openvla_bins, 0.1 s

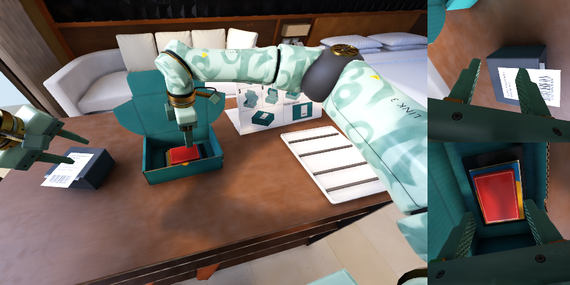R -84 -22 483, -4 67 74, 31 71 -63, 63. L -346 19 389, 11 29 95, -47 86 -21, 46. Base. Head -16 46. Camera 453, 0 -70 -72

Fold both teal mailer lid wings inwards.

145 124 128 136 117 126 130 130 125 130 131 133 142 110 128 128 128 128 128
